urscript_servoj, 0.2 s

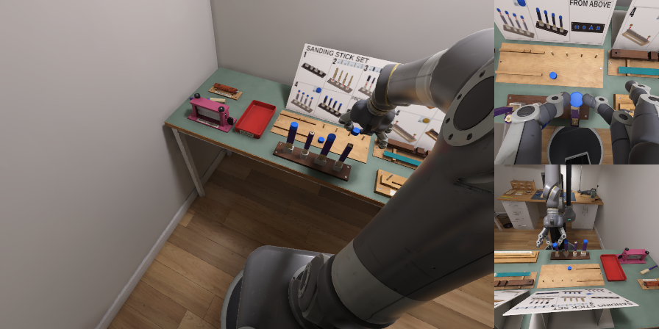R joints 17 5 1 119 -10 35 84, 583 -148 189, 42 -13 -90, -30 -96 0, 19, tips 0 -23 175, 30 95 176, 0 20 177, -30 94 176. Torso joints 712. Base. Camera 11 166 715, 57 8 -82, 13 -99 0
servoj([0.2936, 0.0887, 0.0229, 2.0745, -0.1764, 0.6039, 1.4620])
rq_move(222)
set_thumb([0.000, -0.023, 0.175])
set_index([0.030, 0.095, 0.176])
set_middle([0.000, 0.020, 0.177])
set_ring([-0.030, 0.094, 0.176])
set_torso([0.712])
set_base([0.000, 0.000, 0.0000])

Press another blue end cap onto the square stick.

servoj([0.2912, 0.0341, 0.0228, 2.0963, -0.1869, 0.6517, 1.4493])
rq_move(248)
set_thumb([0.000, 0.005, 0.162])
set_index([0.030, 0.094, 0.177])
set_middle([0.000, -0.020, 0.155])
set_base([0.000, 0.000, -0.0001])
